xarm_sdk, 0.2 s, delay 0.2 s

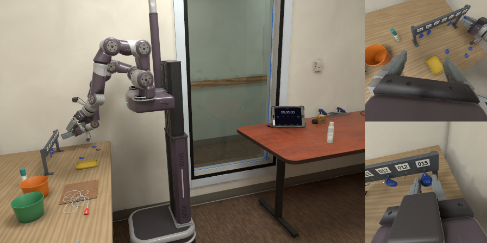R 583 -242 156, 95 -2 -31, -2 -100 1, 31. L 441 155 319, 58 -41 -70, -61 -79 -4, 94. Base. Camera 232 1639 710, -25 -93 -27, -96 27 -5
right.set_servo_cartesian([582.7, -242.0, 155.7, 178.5, -72.0, 0.5])
right.set_gripper_position(280)
left.set_servo_cartesian([441.4, 155.4, 319.0, -176.4, -45.6, -40.3])
left.set_gripper_position(850)
base.move(0.0, 0.0, 0.0)

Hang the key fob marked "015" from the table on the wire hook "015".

right.set_servo_cartesian([590.2, -241.6, 153.8, 177.8, -74.1, 1.2])
right.set_gripper_position(246)
left.set_servo_cartesian([441.5, 155.5, 318.9, -176.4, -45.7, -40.3])
base.move(0.1, -0.1, 0.0)
